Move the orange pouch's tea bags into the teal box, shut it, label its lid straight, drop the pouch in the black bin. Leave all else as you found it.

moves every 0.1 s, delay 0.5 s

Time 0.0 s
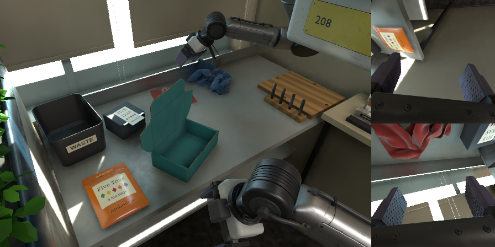C540 R498612485441580514451479416094e606585474 L513621320461589523518532407094e604592274

hold
L500500498500499500500
L501498489499494500500
L503496475499485500500e513503500
L506493458498475500500e521505501
L511491443497467501500e527505501
L518488429495460502500e533504500
L527485421495455503500e536503500
L535481419494453505500e537501500
L540479422493454507500e536500501
L542479431492458507500e532498501
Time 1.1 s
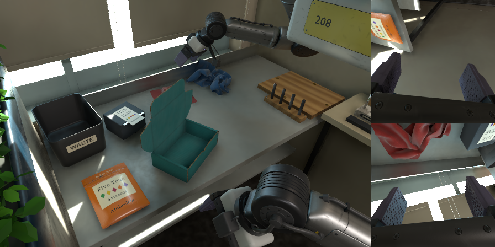C540 R498612485441580514451479416094e606585474 L515619310457590513536530412094e609593273

L538480445493465506500e526498501
L529484461494475505500e518498500
L517490478496486503500
L507496492498494501500
hold
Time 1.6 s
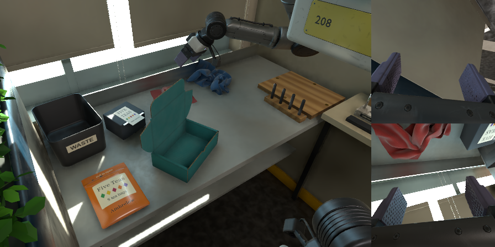C540 R498612485441580514451478416094e606585474 L530611271457585470587530460094e627594274

hold
hold
hold
L500500500 B500500495
B500500487
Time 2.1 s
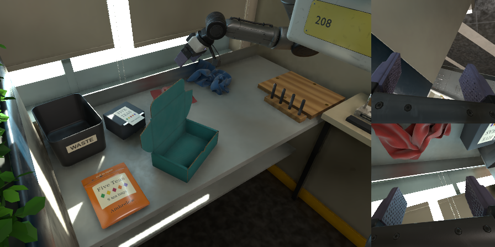C540 R498612485441580514451479416094e606586474 L543604253467579448594535494094e636593273

B500501478
B500501469
B500501461
B500502453
B500502446
B500502439
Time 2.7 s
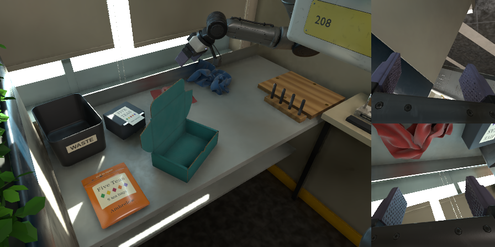C540 R499612486441580515450479416094e608586474 L541604254467579449594534492094e634593273

B499502433
B499503428
B500503424
B499503420
B498503418
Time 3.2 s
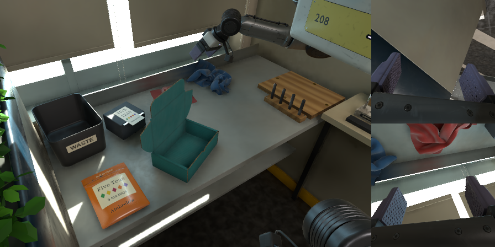C540 R516612499444580524438479425094e621585471 L522604263459579454591534478094e617593268

B499503416
B499503415
B498503415
B498503416
B498502418
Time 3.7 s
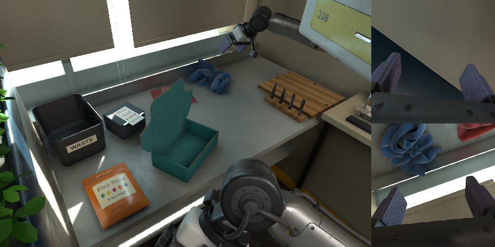C540 R550612515452579537420478444094e644585461 L493604286449579466582534455094e586593266

B498502422
B498502426
B498502430
B498501435
B498501442
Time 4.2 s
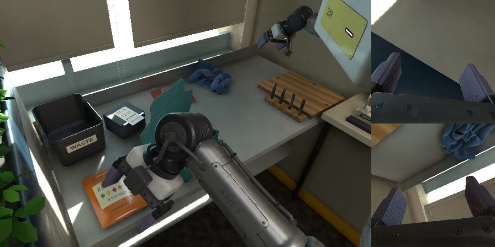C540 R594612523466580550407478471094e667585441 L470604322441579484565534432094e552593274

B499501449
B499501457
B499500464
B499500473
B499501482
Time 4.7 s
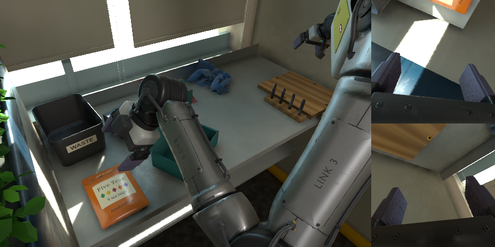C540 R632612518481580557402478497094e681585420 L459604357439579500544534417094e526593290

B500500491
hold
hold
hold
hold
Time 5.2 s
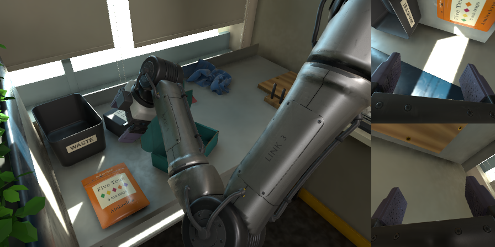C540 R653612511490579560403478512094e686585407 L458604379440579509531534411094e513593302

hold
hold
hold
hold
R499500500
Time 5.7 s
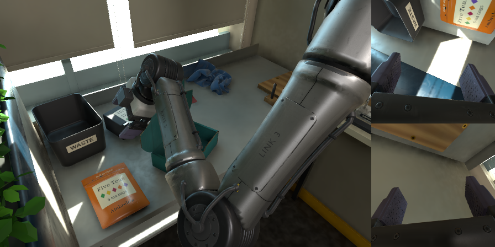C540 R655612510491580560403479513094e687586406 L458604381440579510530534411094e512593303

R494502500500500501500
R486504501499499504500
R476506501498498507500
R467507501497497509500
R456509500496496511500
R446509500496495513500
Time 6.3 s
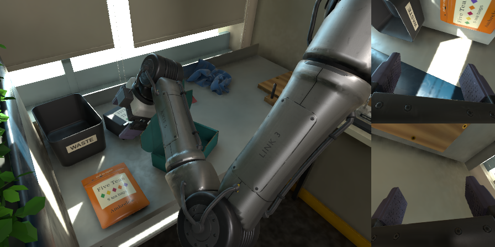C540 R655612510491580560403479513094e687586406 L458604381440579510530534411094e512593303

R438507499495493514500e480520518
R430503496494492516500e477522521
R422499493493491517500
R416494490493489518500
R412488485492487519500
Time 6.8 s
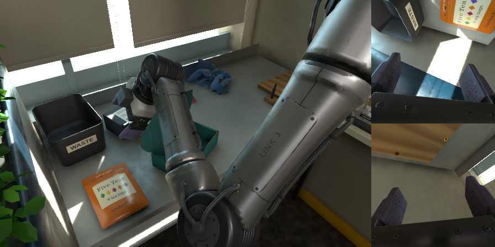C540 R641616510478580556406467511094e683590410 L458604381440579510530534411094e512593303

R409482480492486518500
R409476474491484517500
R410470468491482517500e462514537
R414464461492480515500e461511540
R421461455493479513500e458508540
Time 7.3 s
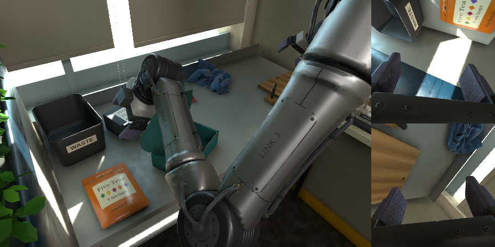C540 R603617507448575542419442503094e670602422 L458604381440579510530534411094e512593303

R428458450493478511500e456505541
R436457446494477509500e455500541
R446459442495476506500e455495542
R456462440497476504500e456492541
R467467440499476501500e457488540
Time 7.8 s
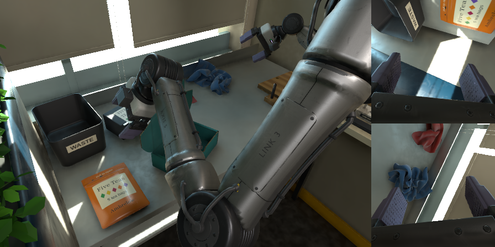C540 R556603492420559511440420492094e650610440 L458604381440579510530534411094e512593303

R476472442501477498500e458484539
R484479445503478496500e461480538
R491485449504480495500e463477537
R498491455505482493500e466475535
R503497462507484491500e468473532
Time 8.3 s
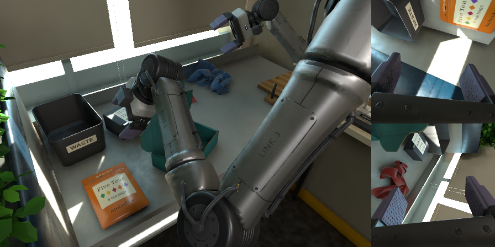C540 R524582463416547472458412479094e626610461 L458604381440579510530534411094e512593303

R506502468509486490500e471472529
R508507475509488490500e475471527
R510509481509490490500e478472525
R511511488510492490500e481472523
R511511492510493490500e483473520
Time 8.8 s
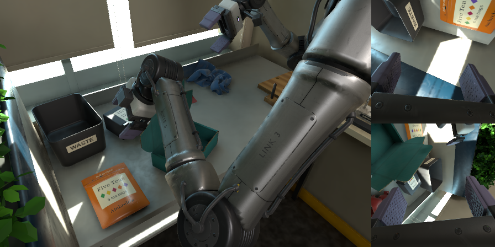C540 R517572436436555447462417459094e605600480 L458604381440579510530534411094e512593303

R510511496509495491500e486475518
R510511499508496492500e488477515
R509510502508497493500e491480513
R508509503507498494500e492482510
R506507503506499495500e494486508
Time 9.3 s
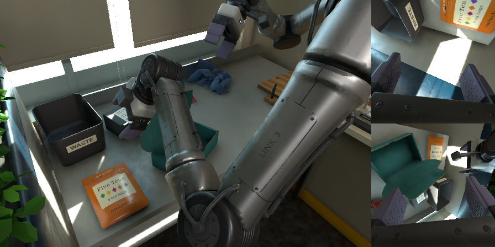C540 R521576423458574447459433438094e592585493 L458604381440579510530534411094e512593303

R505505503504499496500e496489506
R503504502503500497500e497492504
hold
hold
R500500500500499500460 L489518503499499494460
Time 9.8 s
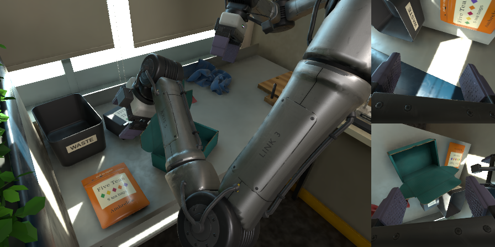C540 R526581423472586457455449426094e586574501 L458604381440579510530534411094e512593303

R500500501500499500460 L478535506499497488460
R500499501500500500460 L473542507499496485460
L473541507499497485500
L474542506499497485460e491503527
R499500500500500500460 L474541506498497486460e490503530
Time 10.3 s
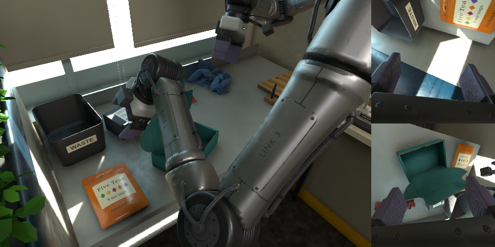C540 R527583424476589461453455424094e585570502 L458604381440579510530534411094e512593303

R500500501500500500460 L478539507498497486466
R500500500500500500460 L481537507499497487500
R500500500500500500465 L486534507499497488500
L490532506499497489500
L492530507499497490500
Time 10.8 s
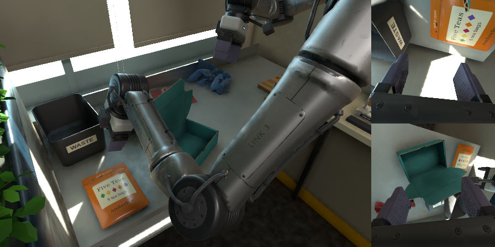C540 R527583424477589461454455424078e585570502 L445625384461592506542523412068e508594314

L492529506499498490500
L492529506499498490500
L493527506499498491500
L496517505499499494500
hold
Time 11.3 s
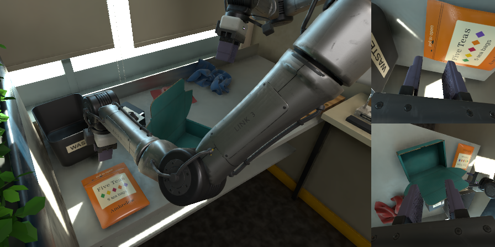C540 R527583424477589461454455424033e585570502 L436644387483599502551510414034e502594329

hold
hold
L500512500501500501500
L500524500503500502500
L501526500
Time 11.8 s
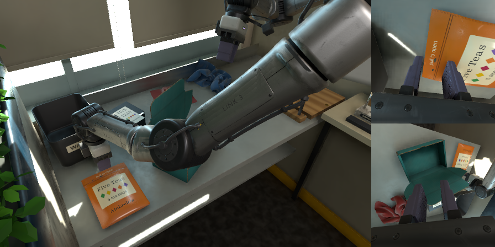C540 R527583424476589461454455424025e585570502 L432658391500600500554500416034e496589345

L501521500
L499515500
L499511501
L500506500
hold
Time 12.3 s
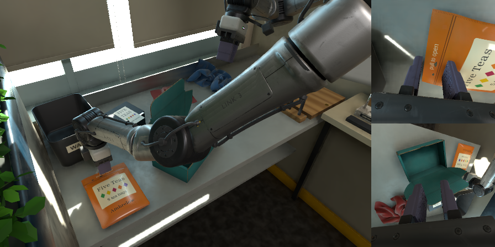C540 R527583424477589461454455424025e585570502 L432663390499600501554502416034e497589347

hold
hold
hold
L502504499
hold
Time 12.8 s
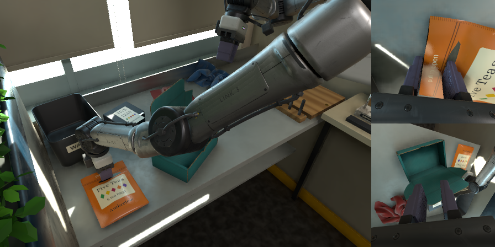C540 R527583424476589461454455424025e585570502 L432669391499600502554503416034e496587352

hold
L502504499501500501473
hold
hold
hold
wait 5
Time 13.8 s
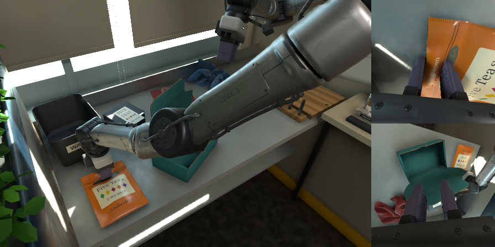C540 R527583424476589461454455424025e585570503 L432669391498600503554503416024e496588351

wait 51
L501500500
hold
hold
L500501500500500500495
L500501500500500500503
hold
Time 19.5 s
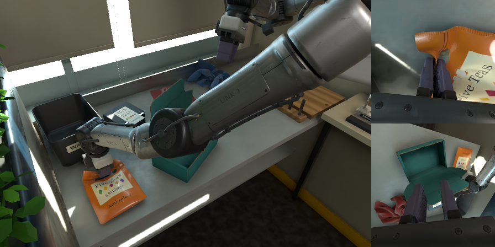C540 R527583424476589461454455424025e585570502 L432669390498600503554504416006e496588351

L500501500500500500495
hold
hold
hold
hold
hold
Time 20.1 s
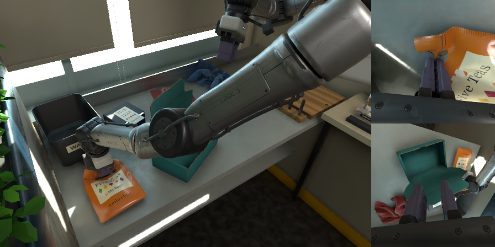C540 R527583424476589461454455424025e585570503 L432669391498600503554504416002e496588351

L502501499500500500517
L502502498
L502501498
hold
L501500499
L500499500500500499515
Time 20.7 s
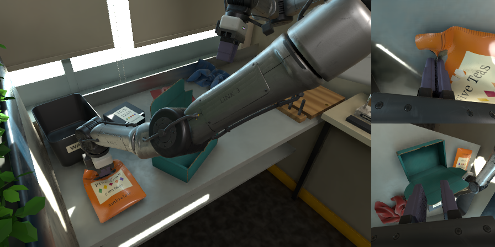C540 R527583424477589461454455424025e585570502 L432669391498600503554504416002e496588351

L500492500
L501485501500500500500
L503483501
L506485503
L510489506
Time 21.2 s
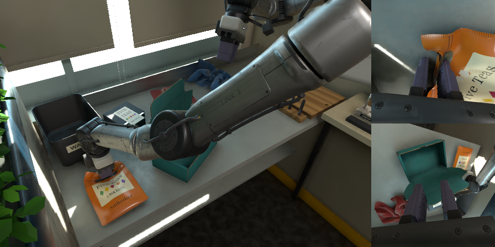C540 R527583424477589461454455424025e585570502 L432669390498600503554504416022e497588350

L512493509
L509497506
hold
hold
L500500500
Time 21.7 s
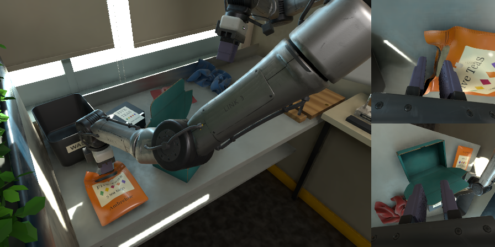C540 R527583424477589461454455424025e585570502 L434662391498600503554503416024e498590345

L500500501500502500519
L501498500500511500500
L500496499500522500500
L500495499500528500500
L500495499500529500500
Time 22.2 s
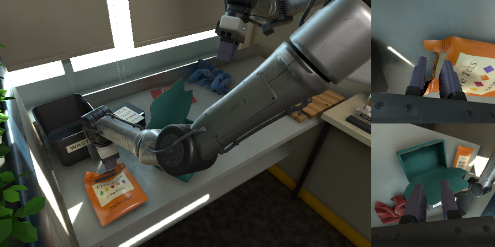C540 R527583424477589461454455424025e585570502 L437661393498600503554503416024e500592343

L501495500500528500500
L501496499500528500500
L501496498500528500500
L501496499500527500500
L501497500500517500500
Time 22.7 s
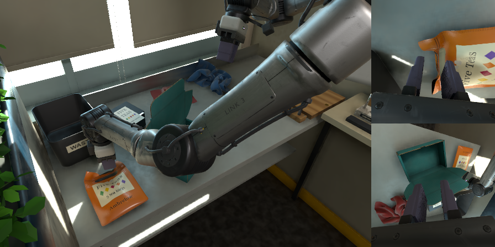C540 R527583424477589461454455424025e585570502 L437659393499600503525503403034e498591342

hold
L500500500
hold
L500500500500498500468
L498502498500489500500
